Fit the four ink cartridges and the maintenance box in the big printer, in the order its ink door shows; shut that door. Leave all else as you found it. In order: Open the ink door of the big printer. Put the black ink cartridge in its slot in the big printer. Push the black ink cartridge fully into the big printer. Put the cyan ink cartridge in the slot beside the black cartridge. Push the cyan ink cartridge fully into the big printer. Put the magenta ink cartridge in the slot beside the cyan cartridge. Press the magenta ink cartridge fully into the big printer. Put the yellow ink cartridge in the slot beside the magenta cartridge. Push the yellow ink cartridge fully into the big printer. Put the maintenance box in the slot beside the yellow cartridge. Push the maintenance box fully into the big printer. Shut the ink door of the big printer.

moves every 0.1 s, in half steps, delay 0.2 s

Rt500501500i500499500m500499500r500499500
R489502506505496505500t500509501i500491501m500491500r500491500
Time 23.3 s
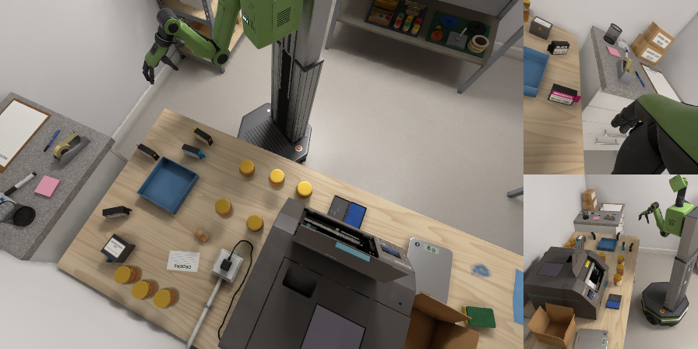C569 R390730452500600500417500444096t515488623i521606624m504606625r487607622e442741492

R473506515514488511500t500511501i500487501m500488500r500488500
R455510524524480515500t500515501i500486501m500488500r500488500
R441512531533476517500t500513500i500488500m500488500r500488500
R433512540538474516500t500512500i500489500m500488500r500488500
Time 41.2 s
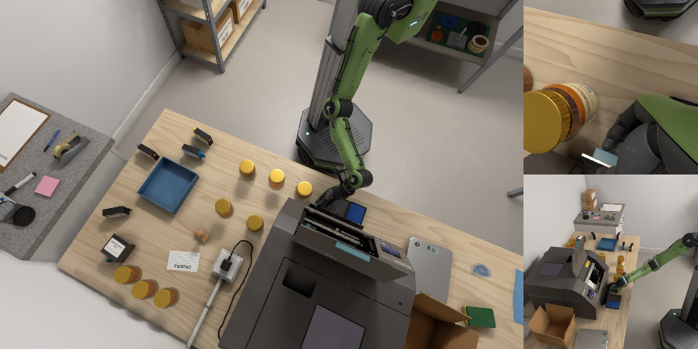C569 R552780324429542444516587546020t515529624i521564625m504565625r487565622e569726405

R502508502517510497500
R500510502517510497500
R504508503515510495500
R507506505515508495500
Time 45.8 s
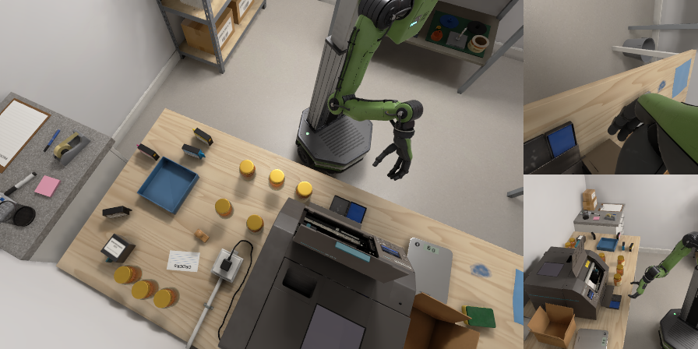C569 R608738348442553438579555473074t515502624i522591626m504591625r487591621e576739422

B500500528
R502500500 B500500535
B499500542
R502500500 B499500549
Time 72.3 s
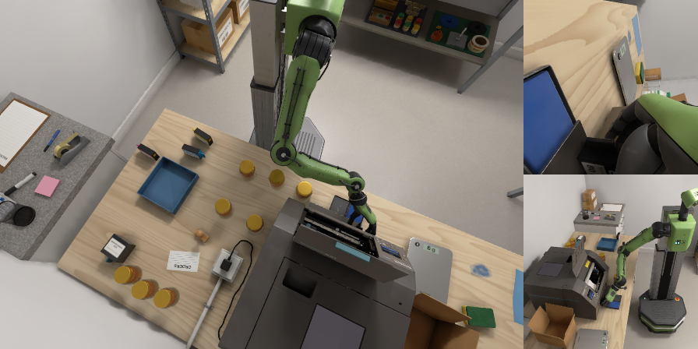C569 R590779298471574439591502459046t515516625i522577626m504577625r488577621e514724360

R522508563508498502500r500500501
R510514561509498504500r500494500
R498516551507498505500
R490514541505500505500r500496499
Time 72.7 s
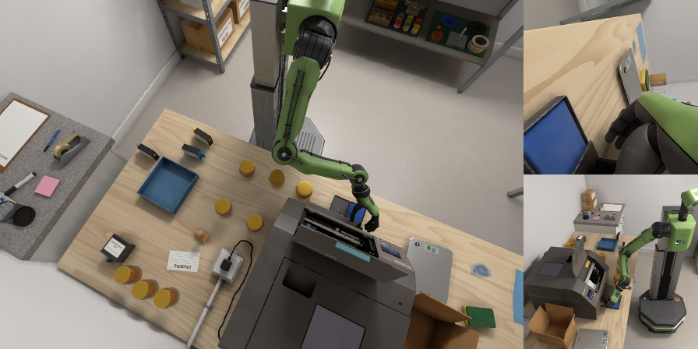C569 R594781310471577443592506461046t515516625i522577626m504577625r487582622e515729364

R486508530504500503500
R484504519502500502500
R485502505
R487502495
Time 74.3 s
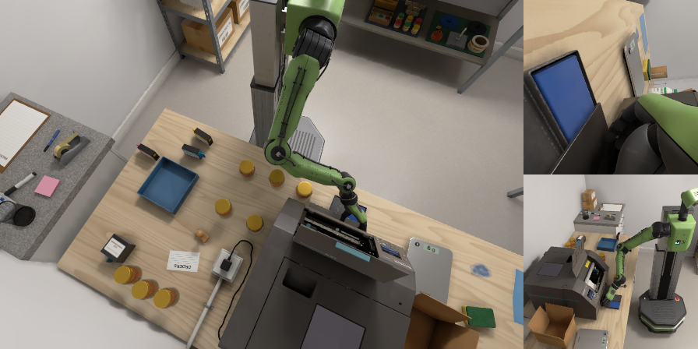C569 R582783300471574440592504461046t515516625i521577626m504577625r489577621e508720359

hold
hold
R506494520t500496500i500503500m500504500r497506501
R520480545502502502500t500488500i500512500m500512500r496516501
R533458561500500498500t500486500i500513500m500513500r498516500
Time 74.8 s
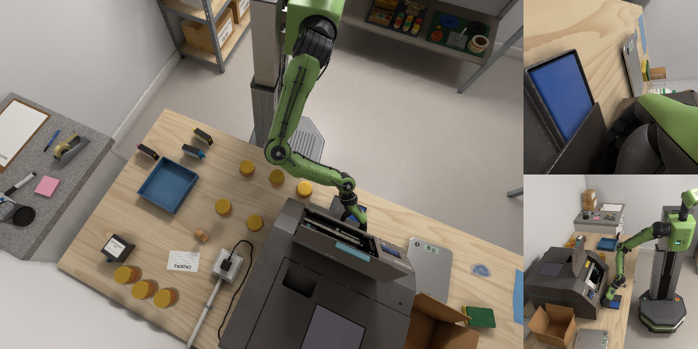C569 R582783299471574440592504461046t515516625i521577626m504577625r490577621e508719358

R541436563499496496500r500509499
R546420554494488491500r501502499
R553414543491478486500
R557416542491468484500
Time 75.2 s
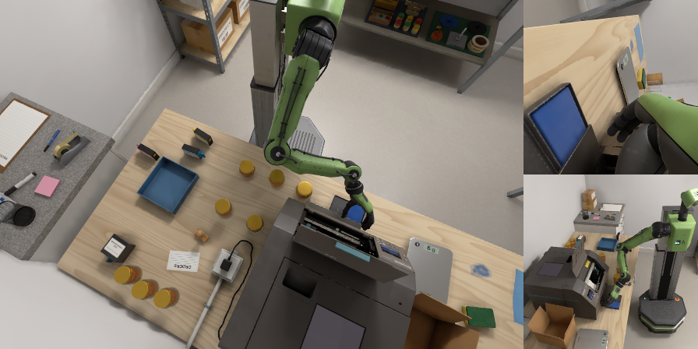C569 R590772312474575439593502463072t515503625i522590626m504590625r487593622e508718357

R562422547493460482500
R562430559497454483500
R557436572501454484500
R551446583504454489500
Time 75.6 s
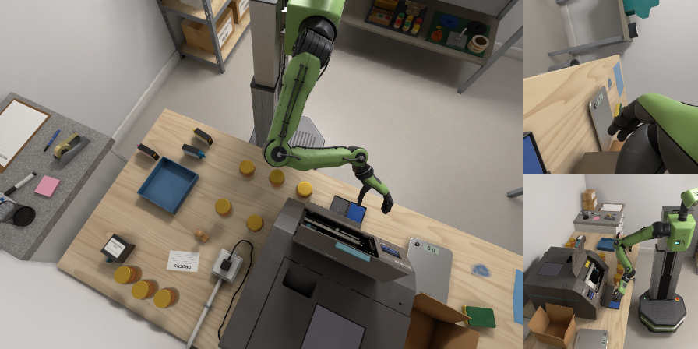C569 R603754321500573431599489488074t515502625i522591626m504591625r487592621e507704349

R543454592506454491500
R534462598507454495500
R523468598509456498500
R514476593510462500500
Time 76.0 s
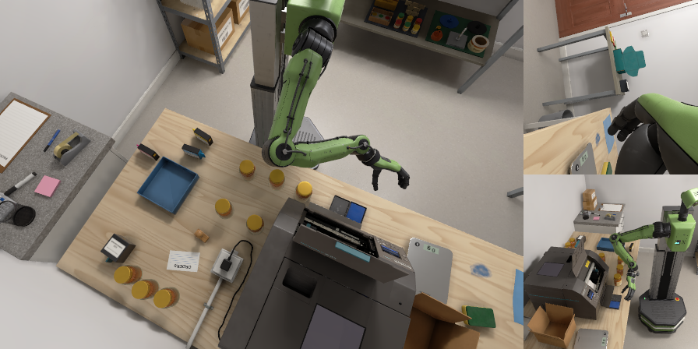C569 R614744337526573437597481518074t515502625i522591626m504591625r487592621e509693344

R506484581510468502500
R501490565509474504500
R498492551507480504500
R499496528504488501500
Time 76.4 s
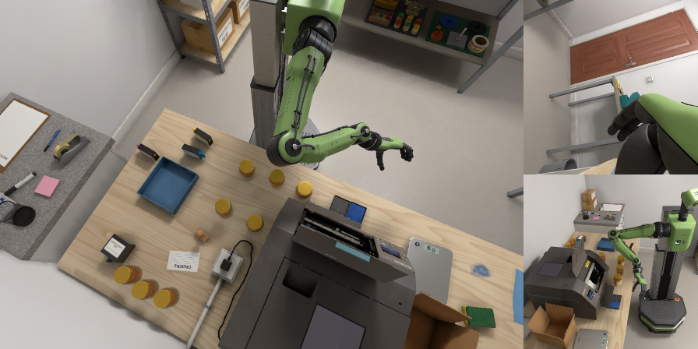C569 R618739360544577453587478545074t515502625i522591626m504591625r487592621e515678339

hold
hold
hold
hold
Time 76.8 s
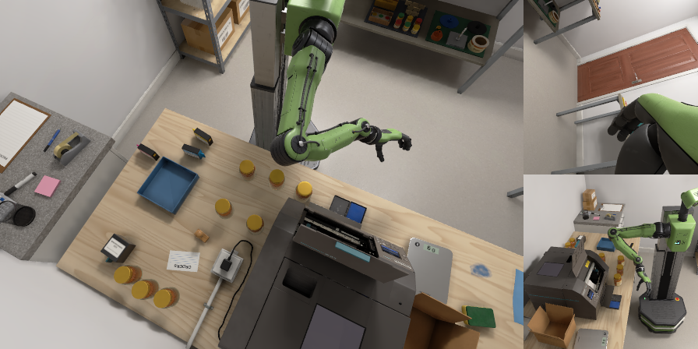C569 R618738365546578459583478551074t515502625i522591626m504591625r487592621e516676339

B505500497
B513500493
B522500488
B531500483
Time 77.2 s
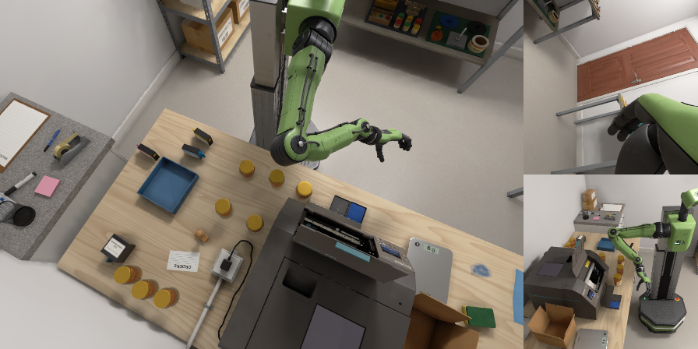C569 R618738364546578458583478550074t515502625i522591626m504591625r487592621e517676339

B540499479
B547499474
B553499472
B559498470
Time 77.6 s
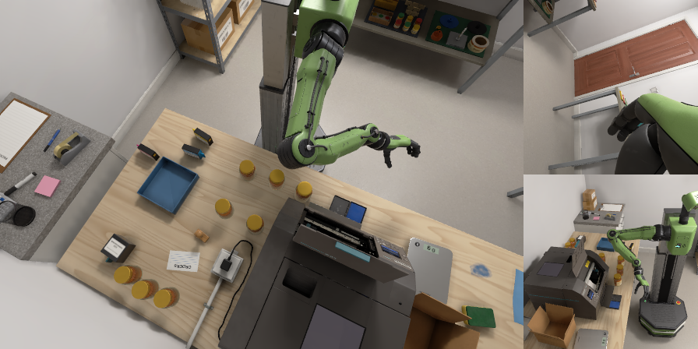C569 R625738357544578456586478547074t515502625i522591626m504591625r487592621e523676336

B564498467
B567498467
B569498466
B569498464
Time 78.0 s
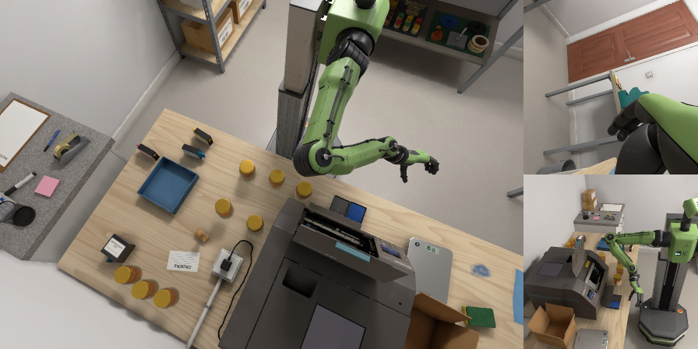C569 R640738338539578452590478538074t515502625i522591626m504591625r487592621e538676327

R498500500 B569498465
B567498466
B564498467
B560498469
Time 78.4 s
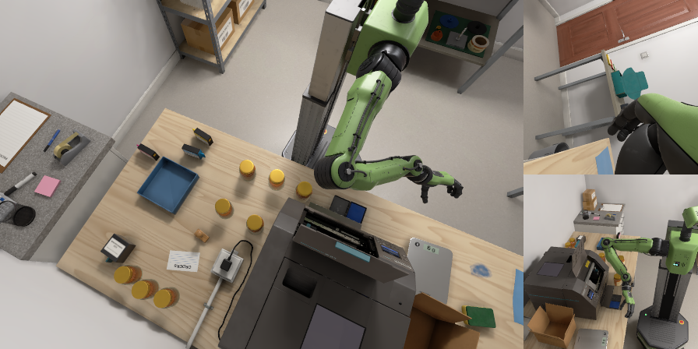C569 R653738320535578449593478529074t515502625i522591626m504591625r487592621e548676320

B555498473
B548498476
B540499480
B533499485
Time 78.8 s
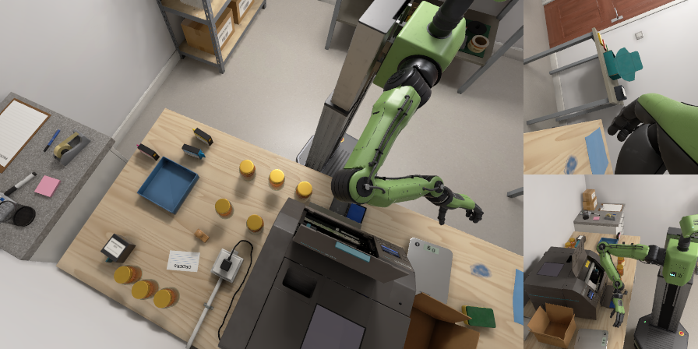C569 R664738298529579446596478519074t515502625i522591626m504591625r487592621e560677308

B524499489
B515499493
B506499497
B498499495
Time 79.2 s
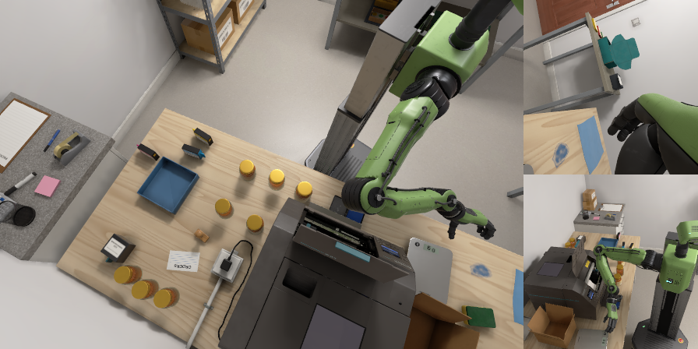C569 R668738289527579444596478515074t515502625i522591626m504591625r487592621e564677304

B492500486
B486500474
B481500463
B475501454
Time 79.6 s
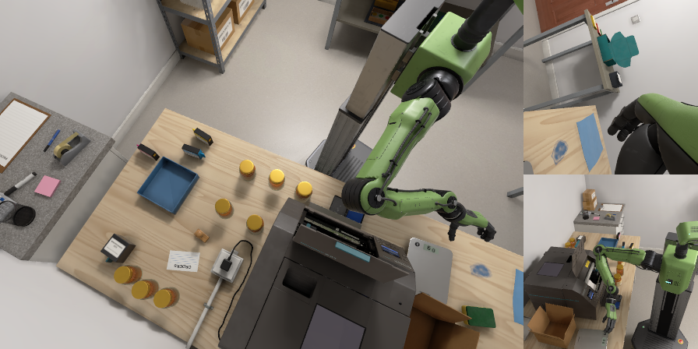C569 R665738288525579444597478512074t515502625i522591626m504591625r487592621e559677308

R498498502500502500500 B471501444
B467502438
B464502432
B460503426
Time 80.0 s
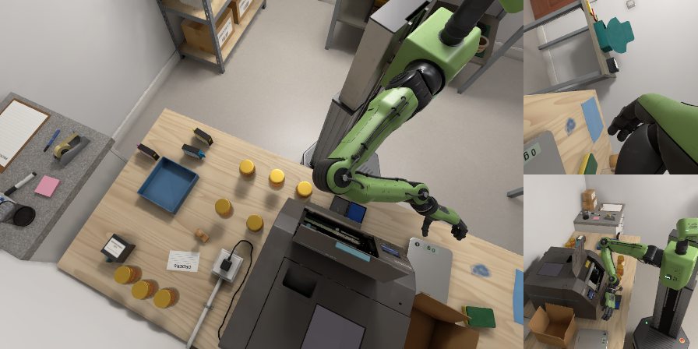C569 R638738292517579441598478498074t515502625i522591626m504591625r487592621e534676328

B458503422
B456503419
B455504418
R502500500 B455504417
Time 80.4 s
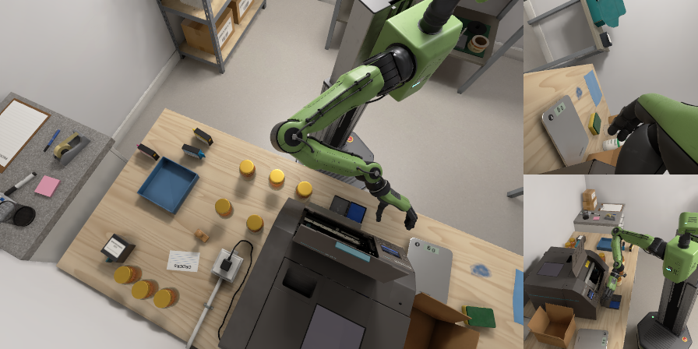C569 R603738302505579439595478480074t515502625i522591626m504591625r487592621e511676354

B456504420
B457504423
B459503427
B462503433
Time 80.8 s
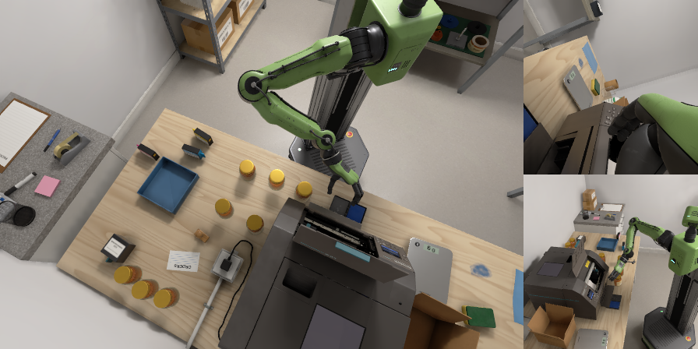C569 R558738330488579439586478454074t515502625i522591626m504591625r487592621e481677409

B465503438
B469502445
B473502455
B478502462
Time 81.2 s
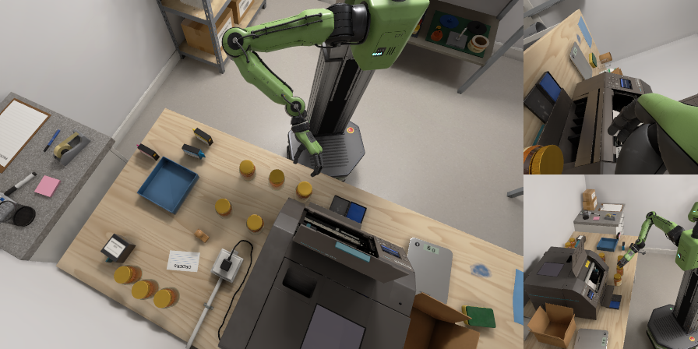C569 R530738357476579443575478438074t515502625i522591626m504591625r487592621e472677449

R503500496 B483501471
B489501482
R503500496 B495501491
hold
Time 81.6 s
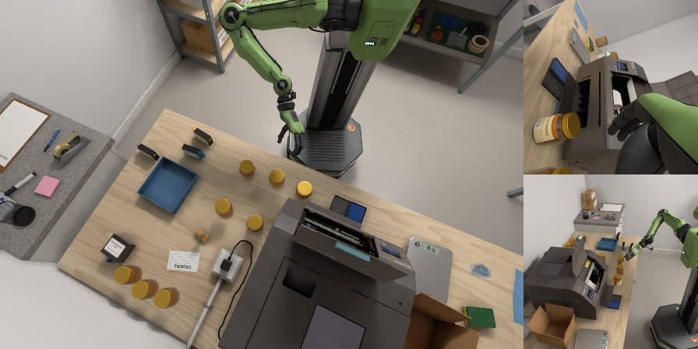C569 R518738374470579446568478430074t515502625i522591626m504591625r487592621e470677468

hold
hold
R502500500500498500500
hold
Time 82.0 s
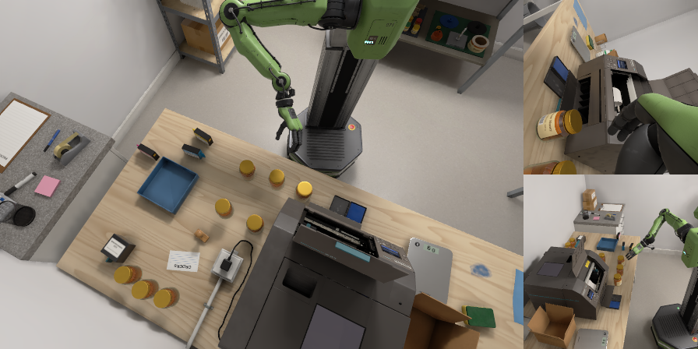C569 R518738375470579446568478430074t515502625i522591626m504591625r487592621e470676468

R500500500
hold
hold
R472498486497508504500 B500500500
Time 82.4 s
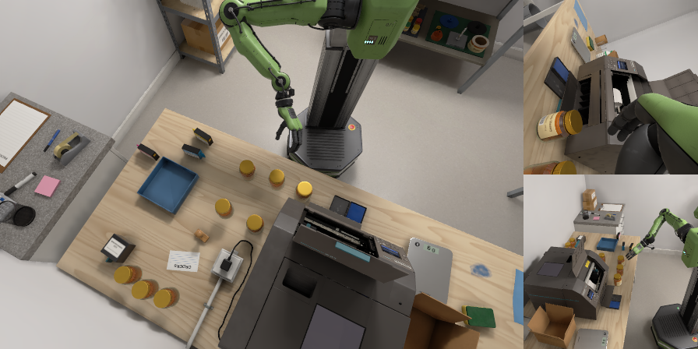C569 R518738375470579446568478430074t515502625i522591626m504591625r487592621e470676469

R442496472492518509500
R417496465490526510500
R401496464489532512500
R394498469491534513500
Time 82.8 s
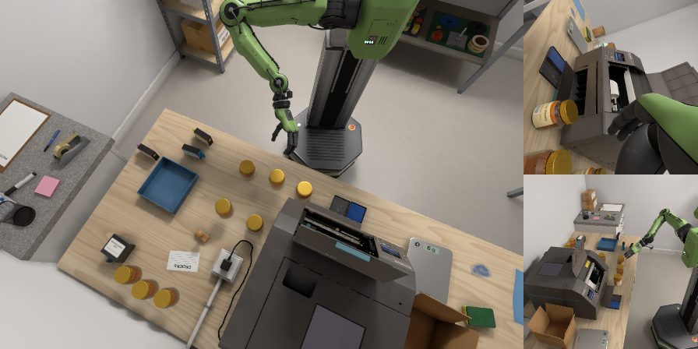C569 R509737371462575446563478425074t515502625i522591626m504591625r487592621e470680470

R391498474491536513500
R387500482494538511500
R388506490496538509500
R388510498498540510500
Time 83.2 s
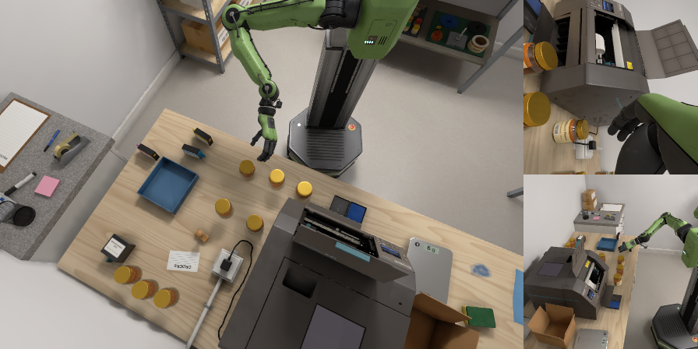C569 R485737365443568454543477413074t515502625i522591626m504591625r487592621e472688473

R389516505498542508500
R389524513501542504500
R394534520505544503500
R403544528508546500500
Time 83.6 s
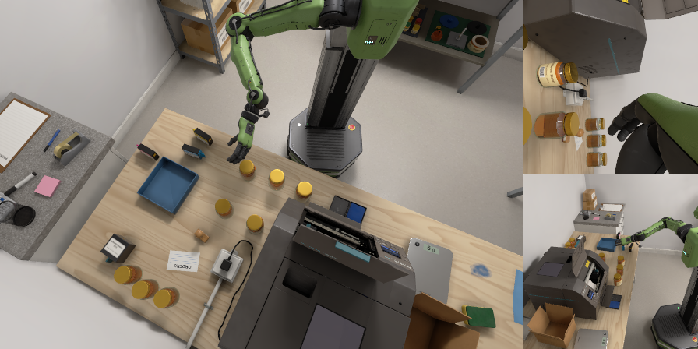C569 R463739366430565470520478405074t515502625i522591626m504591625r487592621e474696473

R412554534511546496500
R423564538514542493500
R435574540516538491500
R452576537516530489500
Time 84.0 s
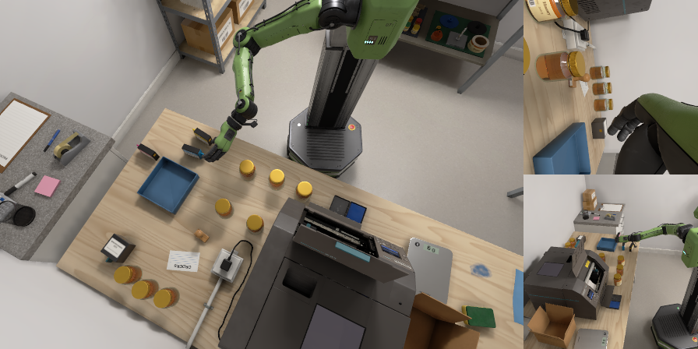C569 R439751374425567503483485403074t515502625i522591626m504591625r487592621e482714469

R466572530514520491500
R475560522509510494500
R479544514505502497500
R488524508502498498500
